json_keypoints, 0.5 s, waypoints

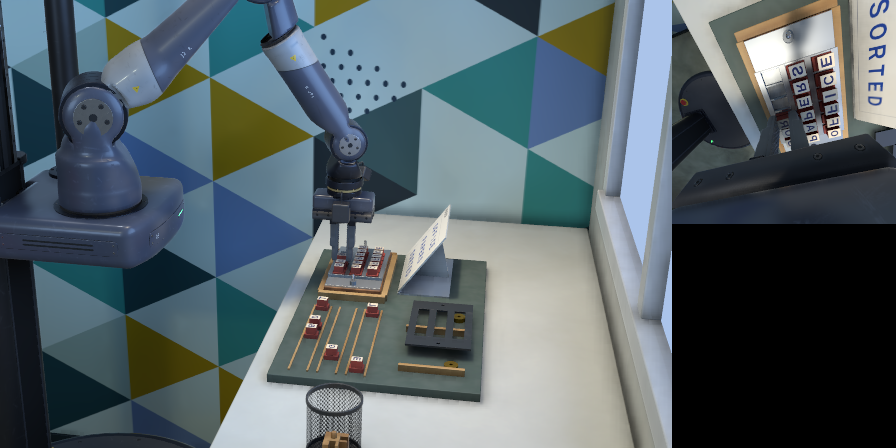R 472 152 67, -1 -1 -100, 100 1 -1, 16. Base. Camera 736 -1555 785, -15 92 -36, 99 17 2
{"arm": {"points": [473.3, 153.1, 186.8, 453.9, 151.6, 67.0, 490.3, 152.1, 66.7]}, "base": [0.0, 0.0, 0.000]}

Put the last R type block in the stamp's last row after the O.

{"arm": {"points": [474.1, 153.2, 181.6, 457.3, 151.8, 61.7, 488.6, 152.2, 61.4]}, "base": [0.0, -0.2, 0.000]}
